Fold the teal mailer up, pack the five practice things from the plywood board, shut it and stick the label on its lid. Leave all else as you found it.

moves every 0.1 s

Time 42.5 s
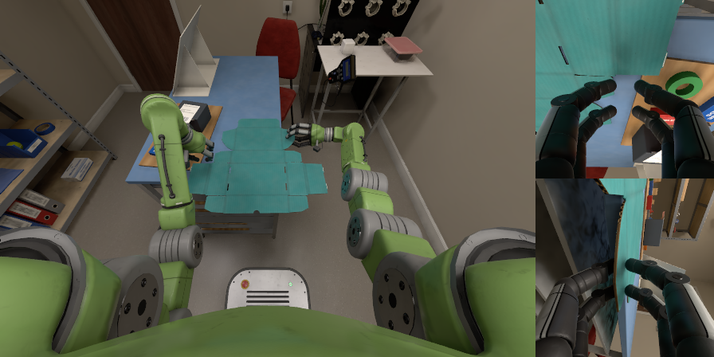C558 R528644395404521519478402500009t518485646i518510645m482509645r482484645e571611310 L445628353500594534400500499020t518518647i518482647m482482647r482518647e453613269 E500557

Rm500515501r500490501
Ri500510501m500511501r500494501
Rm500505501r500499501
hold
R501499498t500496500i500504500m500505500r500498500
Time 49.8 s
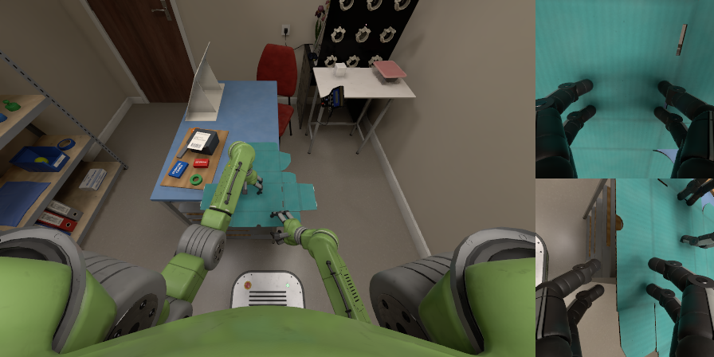C557 R514684309449572548498444583056t518464647i518536646m482536646r482464647e565629206 L482682349500600502400500497076t518546647i518455646m482455646r482547646e464623274 E500557

hold
R499501503 Lr500498501
R499501504
R499502505 Lr500498501
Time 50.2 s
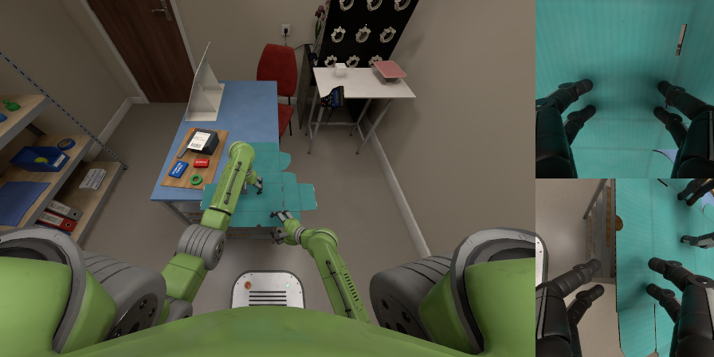C557 R514684309449572548498444583056t518464647i518536646m482536646r482464647e565629207 L482682349501600501400501497076t518546647i518454646m482454647r482547646e464623274 E500557

R500502505 Li500498502
R500501504 Lm500498500r500497501
hold
hold
R499501509
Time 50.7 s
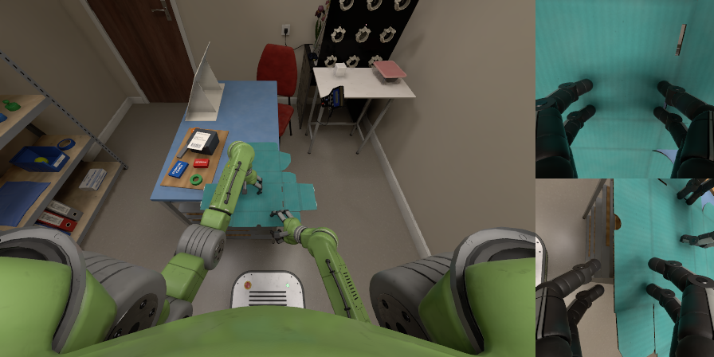C557 R514684310449572548498444583056t518464647i518536646m482536646r482464647e565629207 L482682349501600501400501497076t518546647i518454646m482454647r482546646e464623274 E500557

R499501517e493512512 Li500498502r500497502e500504497
R500501522
R500500520
R500492513499499500500
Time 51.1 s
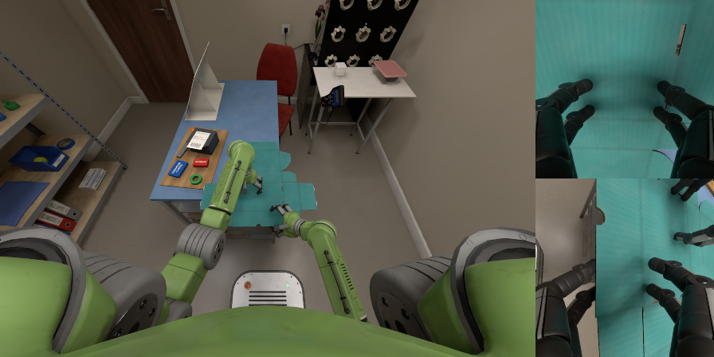C557 R514684316449572547497444583057t518463647i518536646m482536646r482464647e562633212 L482681349500600501400501497075t518546647i518454646m482453647r482546646e464622274 E500557

R499483508497499500500 Lm500501500
R499476508495500500500 Li500497502
R499475512493501500500t500504499
R499476518491501500500t500505499
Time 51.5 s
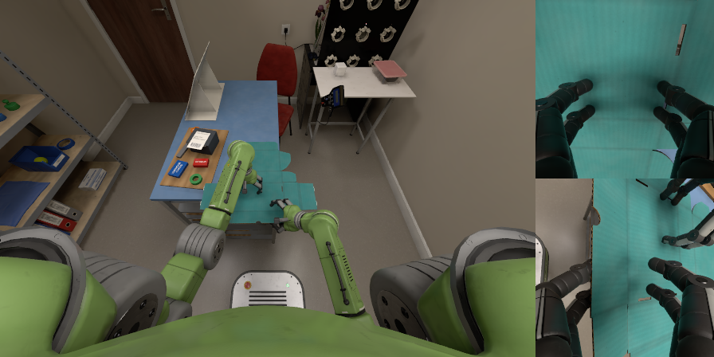C557 R514676319449574543497448586060t518460647i518536646m482536646r482464647e561632217 L482681349500600501400501497075t518546647i518454647m482453647r482546647e464622274 E500557

R499478523488500500500t500506499
R499482526487500500500t500507499
R499487527487500500500
R499491528486500500500t500506499i500493499m500493499r500510498
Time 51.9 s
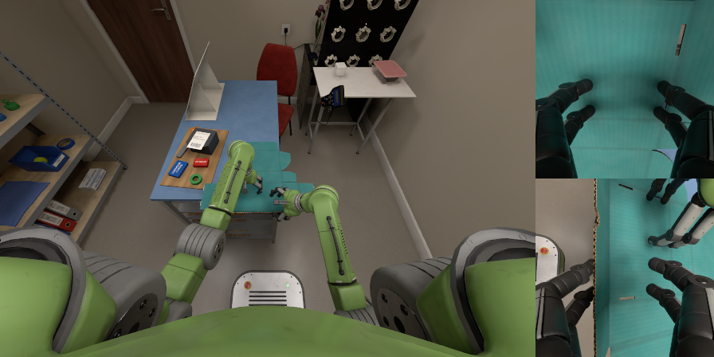C557 R513670326449581530497463593058t518462647i518536646m482536646r482461647e557633233 L482681349501600501400501497075t518546647i518454647m482454647r482546647e464622274 E500557

R499495529485500500500t500510498i500484497m500484497r500521496 Lr500497501
R499499530486500500500t500514497i500477494m500477494r500531492 Li500497501
R499502529487500500500t500507499i500487497m500487497r500522495
R499504524490501500500t500495502i500512503m500512503r500500501 Li500497501
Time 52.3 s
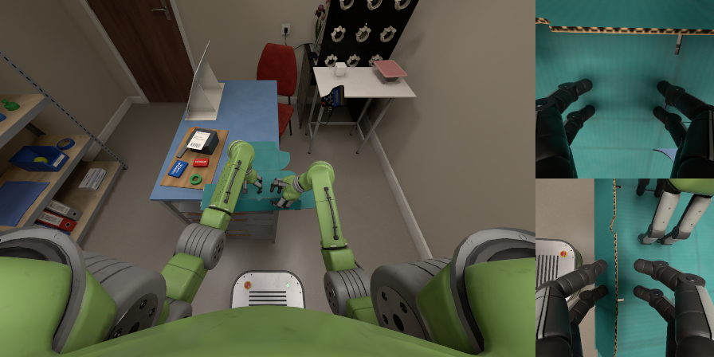C557 R513669336449585514496482598027t518474644i518517642m482516642r482472645e554630253 L482681349501600502400501496076t518546647i518453646m482454647r482546646e464622274 E500557

R499506519492501500500t500490503i500519505m500520505r500491502
R499505511t500492501i500517503r500489502 Lt500501500
R500504505498500500500r500493501
R500503502
